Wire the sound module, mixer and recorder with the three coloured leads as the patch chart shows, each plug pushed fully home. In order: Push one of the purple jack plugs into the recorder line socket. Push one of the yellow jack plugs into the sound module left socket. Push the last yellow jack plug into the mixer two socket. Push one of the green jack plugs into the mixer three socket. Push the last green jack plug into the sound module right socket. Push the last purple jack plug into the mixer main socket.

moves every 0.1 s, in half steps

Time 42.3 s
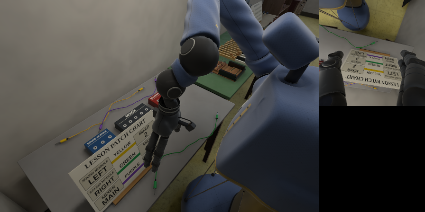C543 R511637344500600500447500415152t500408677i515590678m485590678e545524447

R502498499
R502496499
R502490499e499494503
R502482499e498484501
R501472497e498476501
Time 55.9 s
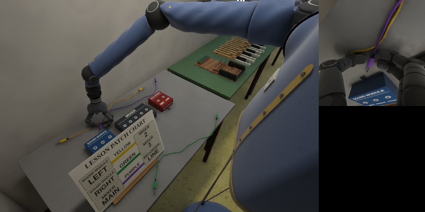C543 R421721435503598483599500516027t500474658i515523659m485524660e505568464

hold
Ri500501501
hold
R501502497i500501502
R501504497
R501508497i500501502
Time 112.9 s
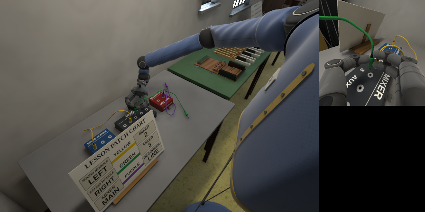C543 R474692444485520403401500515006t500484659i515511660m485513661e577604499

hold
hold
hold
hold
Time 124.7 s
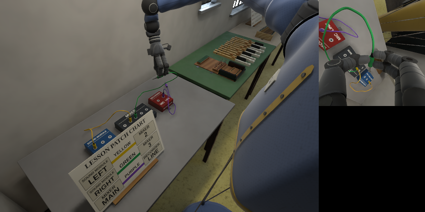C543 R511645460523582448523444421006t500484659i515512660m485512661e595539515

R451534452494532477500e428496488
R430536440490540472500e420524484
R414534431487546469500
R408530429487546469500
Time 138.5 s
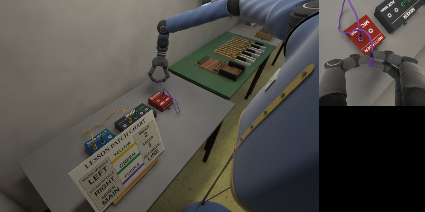C543 R506691509490588453401486495006t500484658i515511659m485513661e609565515

R452454415450510497500
R455472410447508496500
R459484409447506496500
R464494405445506494500
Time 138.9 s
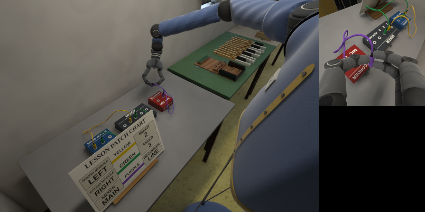C543 R496685490489566426401490505006t500484658i515511659m485513661e598572513

R471496402445506494500e428556477
R477500402447506496500
R481504405450506497500
R484516414454506497500e447560470
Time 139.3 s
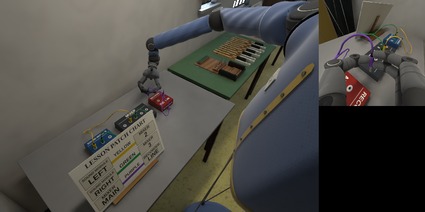C543 R491685471487535407401497512006t500484658i515511659m485513661e588584509

R488526426461506497500e451554471
R496532453474504499500e459542474
R499534473487504498500e465534481
R500520487
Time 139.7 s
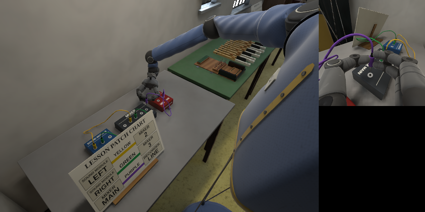C543 R489692462485520403401500515006t500484658i515511659m485513661e582593505

hold
hold
hold
hold
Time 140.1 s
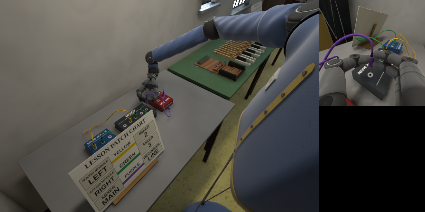C543 R489692462485520403401500516006t500484658i515511659m485513661e581594504

hold
R502496495
R504496494
hold
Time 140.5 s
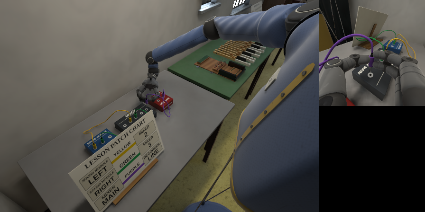C543 R490692462485520403401500516006t500484658i515511659m485513661e582594504

hold
hold
R500502494499500503500t500514492i500491495m500487493
R502510493498500505500t500519488i500486492m500483490
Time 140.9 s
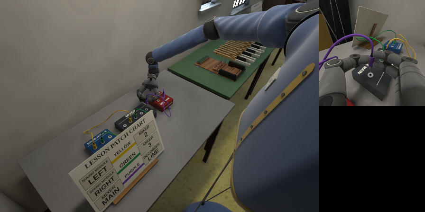C543 R490693462485519403401499516005t500484659i515511659m485513661e582594504

R502518493498500505500m500482490
R502522495499500504500t500519487
R502522495t500520487i500486493m500481490
R502522495m500481489
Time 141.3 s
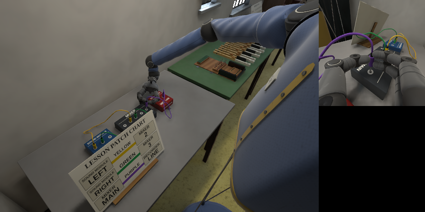C543 R490698462484518403401497515005t500485659i515510659m485513661e579596503

R501524496
R502524495
R502522495
R502524493
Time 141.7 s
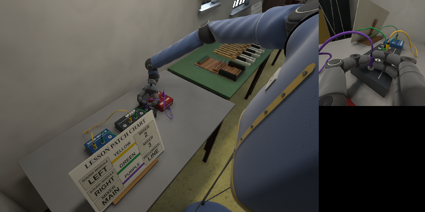C543 R490702462484518403401497515005t500485659i515510660m485513661e575599501

R502526495
R503530497
R502524495
R504522494
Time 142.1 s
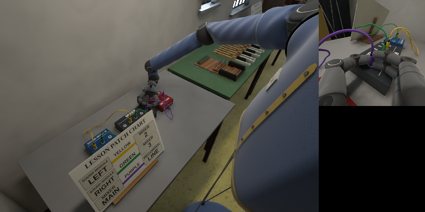C543 R489705462484518403401497516005t500484659i515510659m485513661e572600499

R504522494
hold
hold
R504510494500500500500t500517488i500489493m500484491
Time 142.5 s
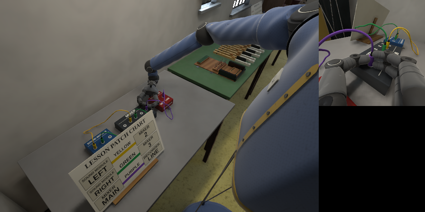C543 R489705462484518403401497516005t500484660i515510659m485513661e571600498

R504498494t500503496i500503499m500499497
R504496494t500484502i500520503m500516501
Rt500478503m500519502
R504492494t500478502i500524503m500521502
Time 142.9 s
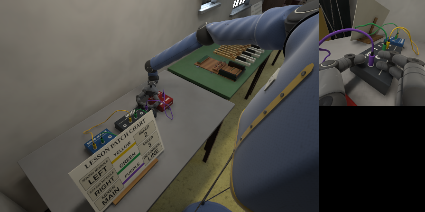C543 R489705462484518403401497516036t500468662i515527662m485526662e573600499

R503488497t500490500i500513501m500520501
R499484509503500501500i500506500m500513500
R489480523505500502500i500501500m500502500
R469472539508502504500t500501500m500497500
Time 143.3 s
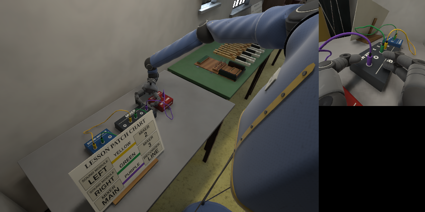C543 R488702466484520403401495516054t500462661i515536662m485539662e572598500

R447466549513502506500m500496500
R434458553522502507500
R429452551526504508500
R451448541524504506500m500499500
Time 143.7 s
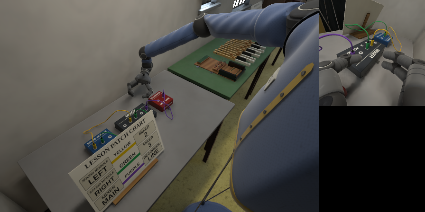C543 R474694478480533408402488517051t500463661i515536662m485537662e567590501

R484448527518504502500
R526446514511502496500
R560448502505500490500
R574454492498498490500
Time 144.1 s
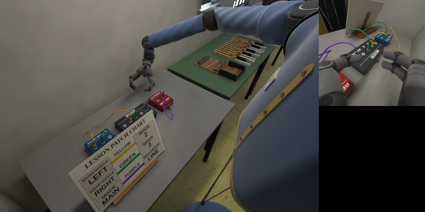C543 R480684481481540410402491517051t500463661i515536662m485536662e579582507

R576464487494498489500
R563476486495498491500
R547484488495498493500
R524492489
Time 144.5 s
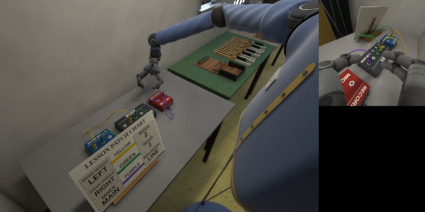C543 R492679479484539409401497516051t500463661i515536662m485536662e591579511

R508496493497498499500
hold
hold
hold
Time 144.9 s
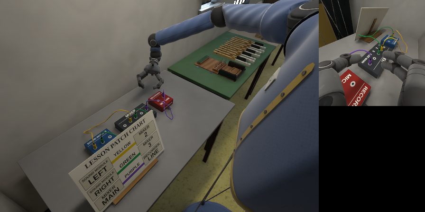C543 R492679479484538409401497515051t500463661i515536662m485536662e590579511

hold
hold
hold
hold
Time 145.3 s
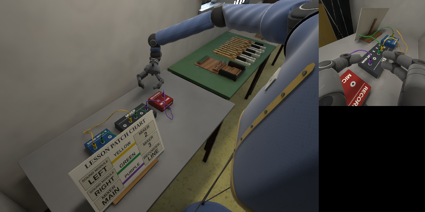C543 R492679479485538409401497515051t500463661i515536662m485536662e590579511

hold
hold
hold
hold
